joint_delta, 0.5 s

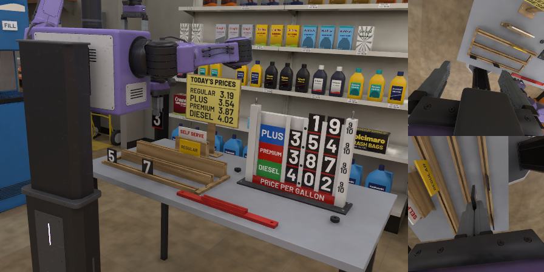R joints 97 35 80 127 -59 -98 41, 347 -56 266, 0 1 -100, -98 18 0, 5. L joints 153 16 33 72 10 -112 61, 530 180 564, 0 0 -100, 0 -100 0, 94. Torso joints 821. Base. Camera -872 -810 558, 88 39 -26, 42 -91 4

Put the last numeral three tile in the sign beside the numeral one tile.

R595756535544664373349501 L500500500502498502500500 B500500500
